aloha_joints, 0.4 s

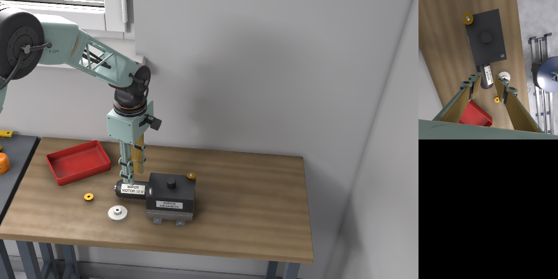R joints 25 48 86 1 47 85, 831 -362 125, -1 1 -100, -94 35 1, 44. Torso joints 143. Camera -290 -601 1237, 76 1 -65, 6 -100 5
[0.428, 0.832, 1.501, 0.009, 0.818, 1.490, 0.25, 0.143]

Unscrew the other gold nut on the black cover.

[0.496, 0.861, 1.383, -0.001, 0.897, 1.997, 0.25, 0.143]
